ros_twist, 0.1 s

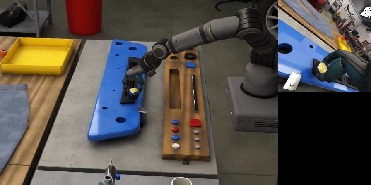R 547 62 89, 0 0 -100, 94 -35 0, 33, tips 13 16 104, 18 61 105, 3 62 106. Base. Camera 453 1587 969, 4 -86 -50, -100 -6 2

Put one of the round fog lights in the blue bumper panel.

twist: {linear: {x: 0.070, y: 0.216, z: 0.000}, angular: {x: 0.00, y: 0.00, z: 0.00}}
gripper: {position: 0.018}
thumb: {thumb_x: 0.000, thumb_y: 0.000, thumb_z: 0.000}
index: {index_x: 0.000, index_y: 0.000, index_z: 0.000}
middle: {middle_x: 0.000, middle_y: 0.000, middle_z: 0.000}
cmd_vel: {linear: {x: 0.000, y: 0.000}, angular: {z: 0.00}}
